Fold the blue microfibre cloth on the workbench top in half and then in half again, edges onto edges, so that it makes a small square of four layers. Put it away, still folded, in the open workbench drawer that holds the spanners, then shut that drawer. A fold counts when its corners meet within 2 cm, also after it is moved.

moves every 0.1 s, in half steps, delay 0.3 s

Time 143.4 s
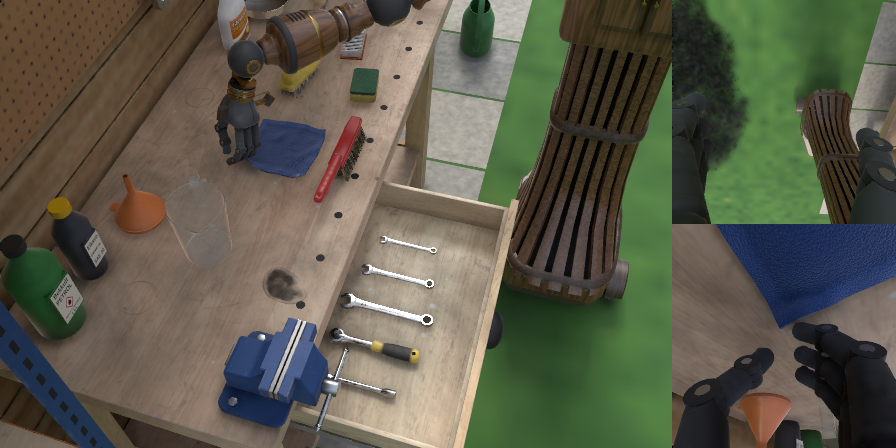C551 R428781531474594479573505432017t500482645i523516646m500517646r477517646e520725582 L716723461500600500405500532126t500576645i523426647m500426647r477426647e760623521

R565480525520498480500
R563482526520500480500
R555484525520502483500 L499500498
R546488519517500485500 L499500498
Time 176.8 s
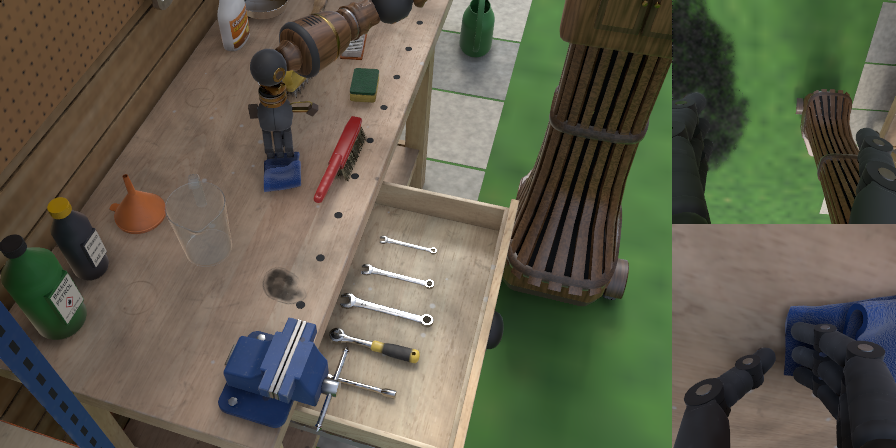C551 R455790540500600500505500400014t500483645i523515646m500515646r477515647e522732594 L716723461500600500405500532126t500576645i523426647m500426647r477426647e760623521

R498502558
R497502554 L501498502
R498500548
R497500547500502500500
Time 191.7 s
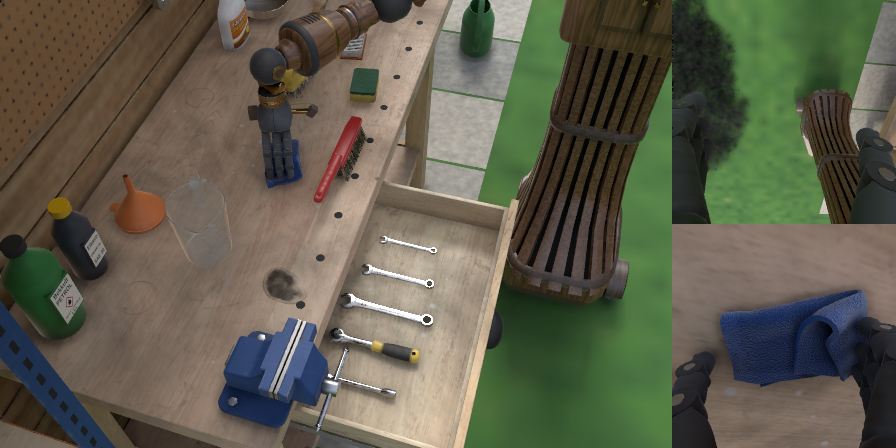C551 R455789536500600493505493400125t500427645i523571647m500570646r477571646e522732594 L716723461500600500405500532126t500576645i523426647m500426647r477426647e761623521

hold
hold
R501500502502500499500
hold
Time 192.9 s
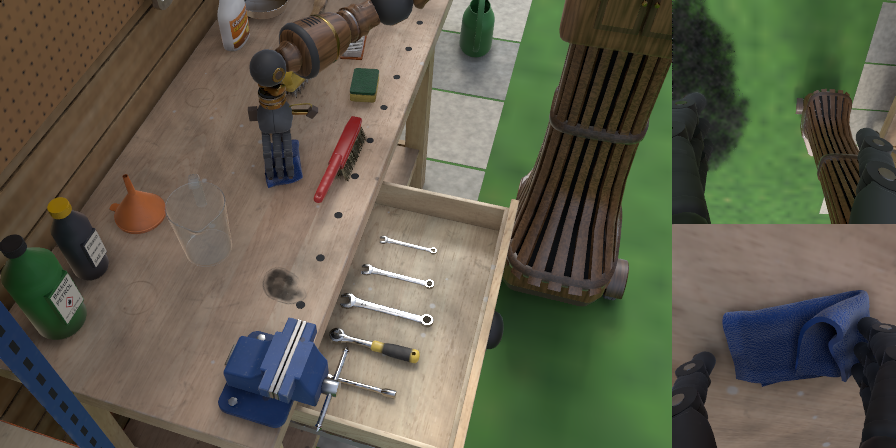C551 R455789536500600495505495400125t500427645i523571647m500570646r477571646e522732592 L716723461500600500405500532126t500576645i523426647m500426647r477426647e761623521

R501498492t500509500i500489500m500488500r500488500
R501498494503500500500t500506500i500489500m500488500r500488500
R502498496t500505500i500489500m500488500r500488500
R501498494t500506499i500489499m500488500r500488500
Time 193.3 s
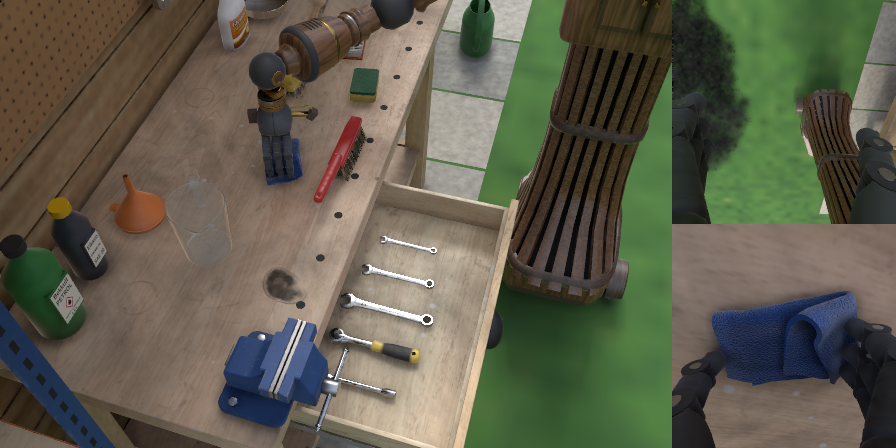C551 R455789535500600498504498400102t500438645i523559647m500558647r477558646e522732589 L716723461500600500405500532126t500576645i523426647m500426647r477426647e761623521

R501500494t500508499i500489499m500488500r500488500
R503500493t500509499i500488500m500488500r500488500
R501500494t500510500i500488500m500488500r500488500
R501498494t500511500i500488500m500488500r500488500
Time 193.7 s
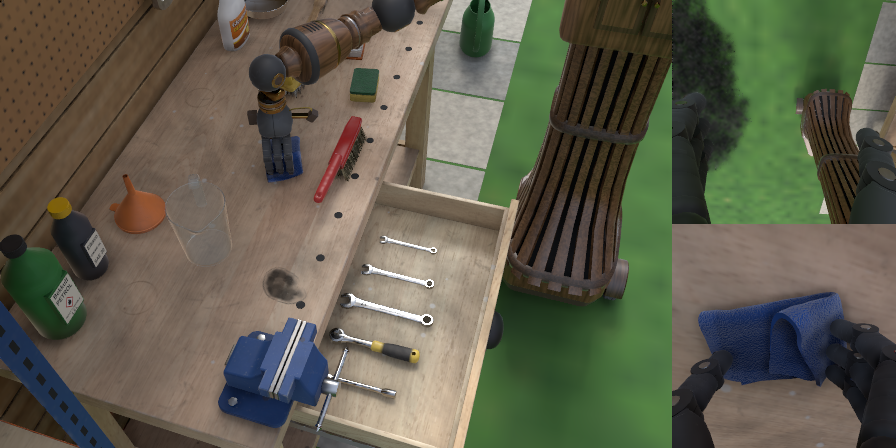C551 R455788534500600499504499400082t500444645i523546647m500544647r477544646e523733587 L716723461500600500405500532126t500576645i523426647m500426647r477426647e761623521

R501498494t500511500i500488500m500489500r500489500
R501500494t500510500i500490500m500495500r500495500
R501500494t500512500i500495500m500495500r500495500
R500500493t500512500i500496500
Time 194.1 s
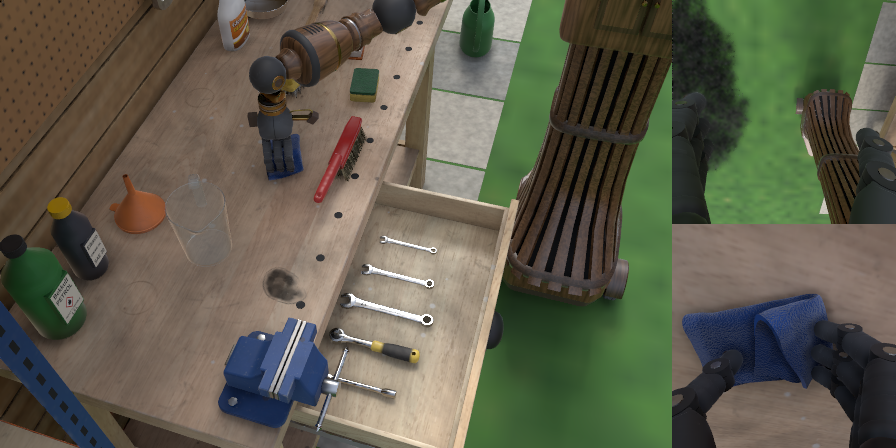C551 R455788532500600499504499400058t500455645i523533646m500530647r477531647e523733585 L716723461500600500405500532126t500576645i523426647m500426647r477426647e761623521

R501500494498500501500t500512500m500498500
R503500493t500506499i500495499m500496499r500496499
R501498494497500500500t500517495i500488497m500488497r500488497
R501500494t500526489i500482495m500482495r500482495
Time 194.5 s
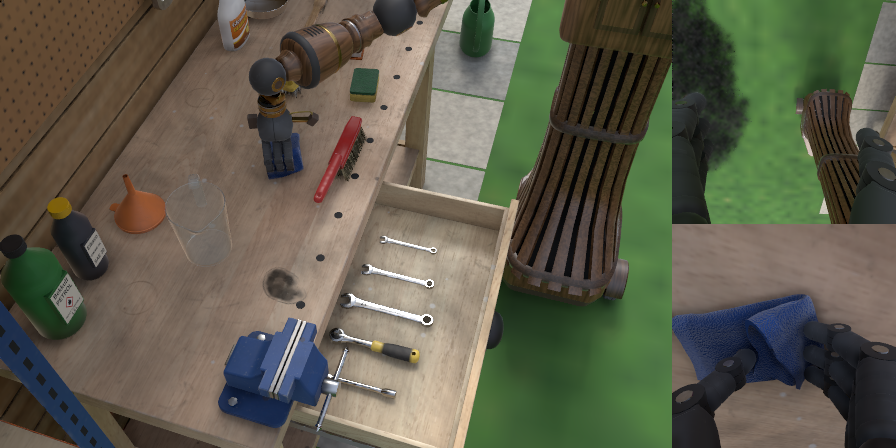C551 R455789531500600499504499400040t500467645i523525646m500525647r477525647e523733584 L716723461500600500405500532126t500576645i523426647m500426647r477426647e761623521

R501500494t500522491i500486496r500486496
R501500494497500500500t500511497i500492499m500491499r500492499
R501500494t500500502i500498501m500496500r500498501
R501500494497500500500t500496503i500501502m500497501r500501502
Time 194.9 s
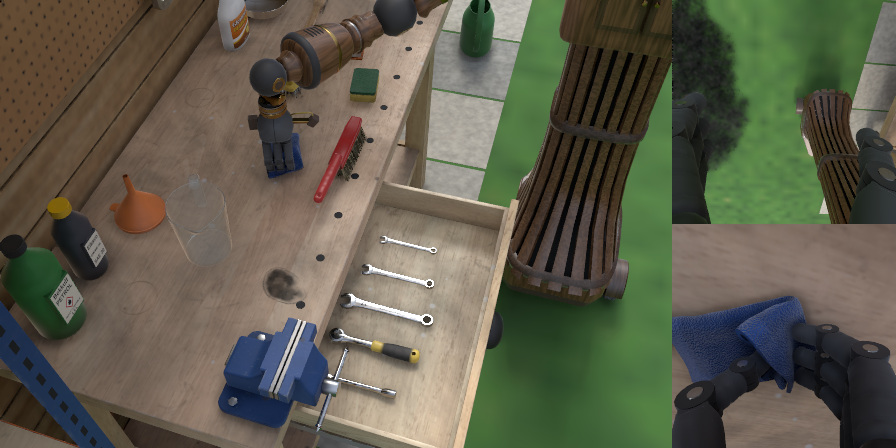C551 R455789529500600497504497400010t500485640i523513643m500512644r477512643e523733583 L716723461500600500405500532126t500576645i523426647m500426647r477426647e761623521

R501500494496500501500t500496503i500501502r500501502
R501500494t500495503m500498501
R501500494t500496502
R501502494497500500500t500496502i500500501r500500501
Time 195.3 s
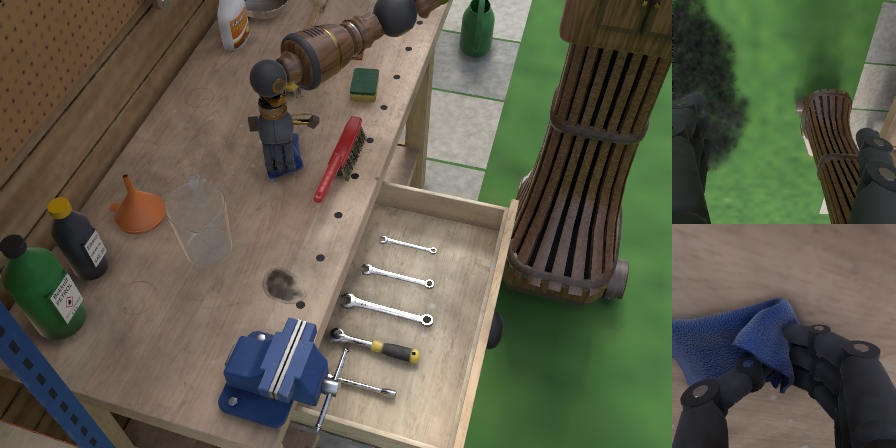C551 R456789528501600495504495400009t500486641i523510644m500512645r477510644e523733583 L716723461500600500405500532126t500576645i523426647m500426647r477426647e761623521

R499500496
R499500496
R500500493t500498501
R500500493
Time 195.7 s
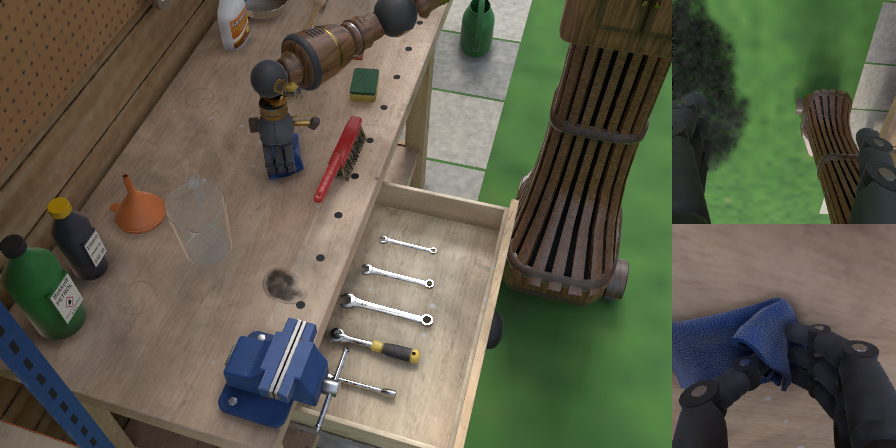C551 R456789527500600493504493400011t500482643i523510646m500511646r477510646e523733583 L716723461500600500405500532126t500576645i523426647m500426647r477426647e761623521

R501500494
R502502496497500500500
R502500496
Rt500499500
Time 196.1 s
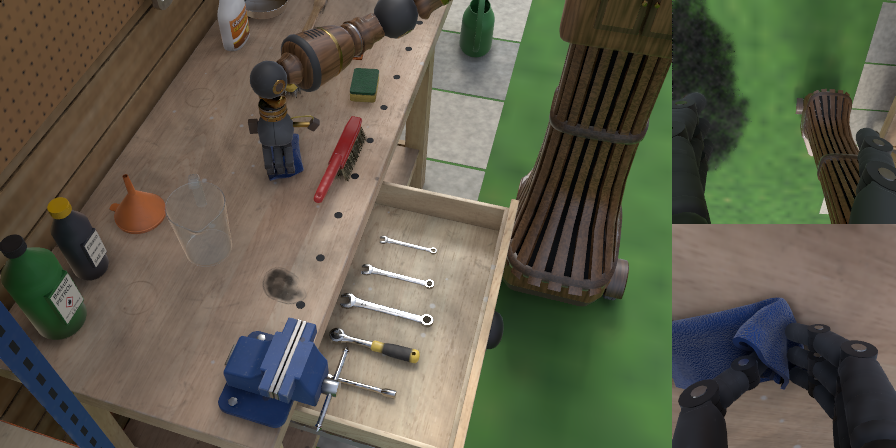C551 R456789525500600493504493400013t500480644i523510646m500510646r477511646e524733581 L716723461500600500405500532126t500576645i523426647m500426647r477426647e761623521

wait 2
R500500500t500502500i500499500m500498500r500499500
R500498500t500504499i500498499r500498499
hold
Rt500504499m500498499
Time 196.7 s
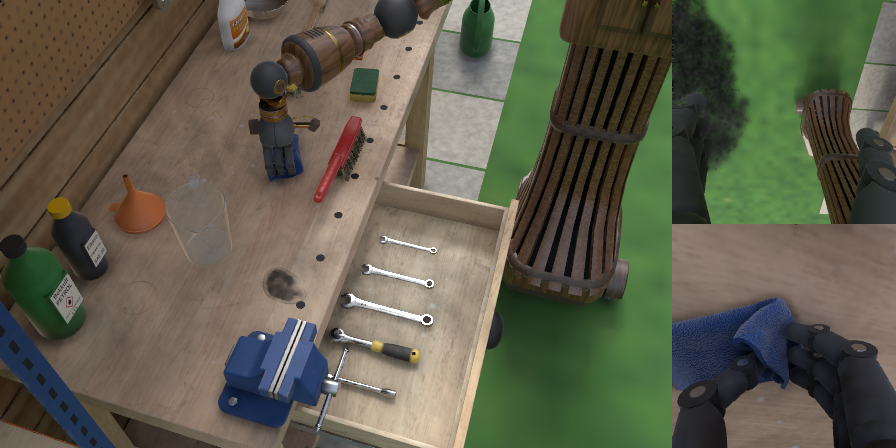C551 R456789525500600492504492400013t500479644i523510646m500510646r477510646e524733582 L716723461500600500405500532126t500576645i523426647m500426647r477426647e761623521

Ri500499500r500499500
Rr500499500
R500496500
R499484498506500501500i500499500r500499500
R496472495508500501500m500498500r500499500
R496464488510500500500
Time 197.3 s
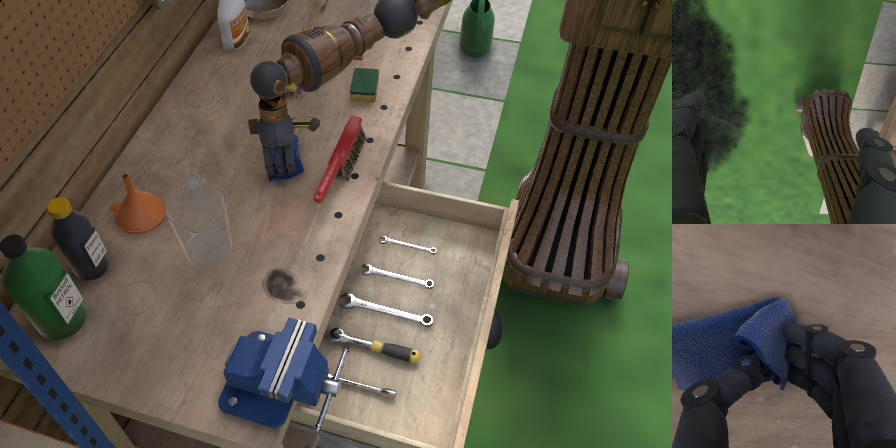C551 R456788525500600492504492400008t500483644i523509645m500508646r477509646e524733582 L716723461500600500405500532126t500576645i523426647m500426647r477426647e761623521

R496462481510500500500t500502500i500499500r500499500
R493464470507500500500
R491472464i500499500r500499500
R492478469i500499500m500498499
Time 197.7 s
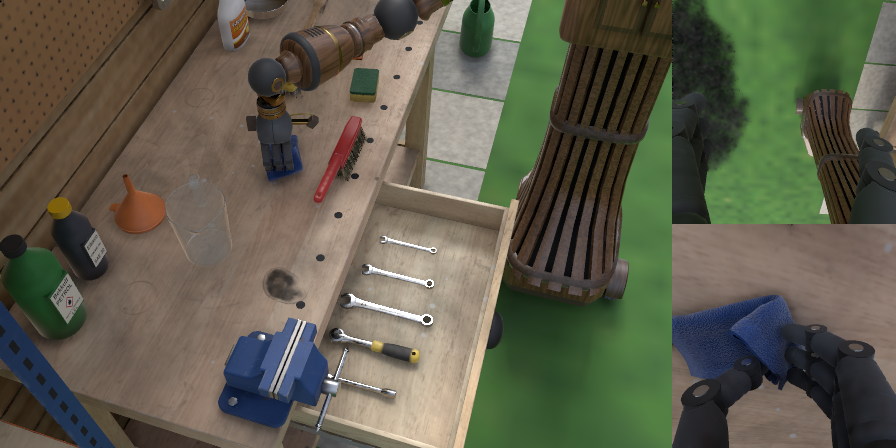C551 R455784524500600496504496400008t500483643i523508645m500508646r477508646e523731577 L716723461500600500405500532126t500576645i523426647m500426647r477426647e761623521

R496482474501498502500t500502499r500499500
R497490485i500499500m500497499
Rr500499500
hold
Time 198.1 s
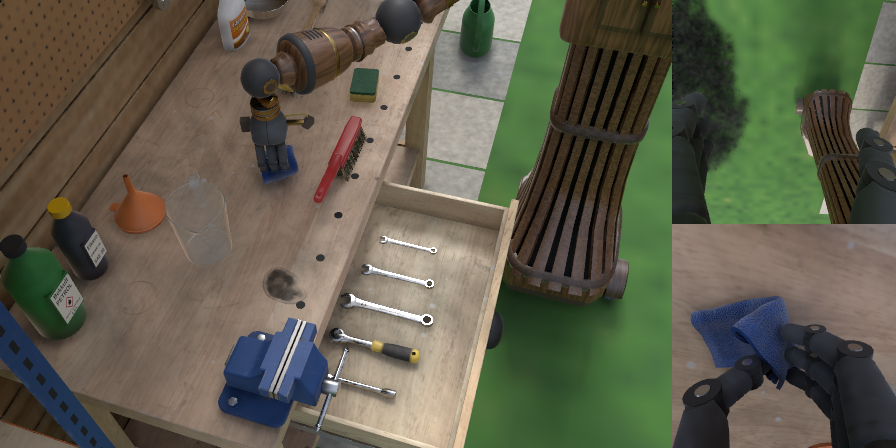C551 R454777517501600500504500400007t500483644i523507645m500508646r477507646e524724565 L716723461500600500405500532126t500576645i523426647m500426647r477426647e761623521

hold
hold
R497504512
R496510525503500500500
R496516535507500500500
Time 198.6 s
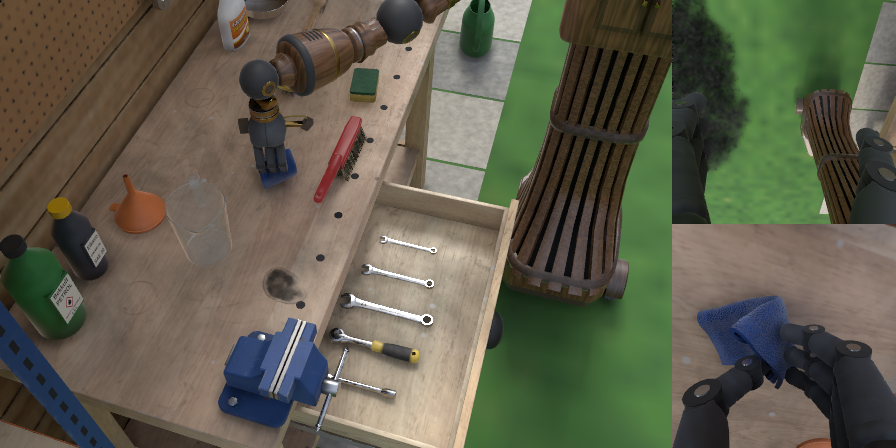C551 R453776515500600501505501400006t500484644i523506645m500507646r477506646e524722562 L716723461500600500405500532126t500576645i523426647m500426647r477426647e761623521

R495522538507500500500
R495522538
R496522535
R496520535
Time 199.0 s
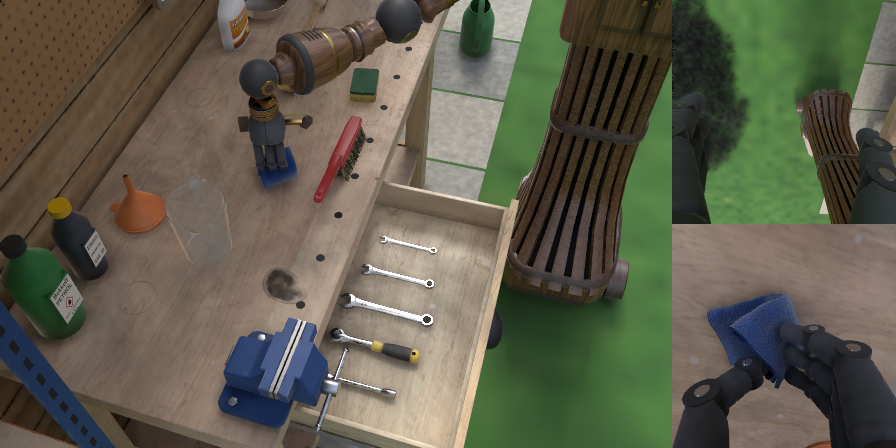C551 R452778520500600503505503400006t500484644i523506645m500507646r477506646e524724565 L716723461500600500405500532126t500576645i523426647m500426647r477426647e761623521

R497520534
R498520531
R498516524
R498508514
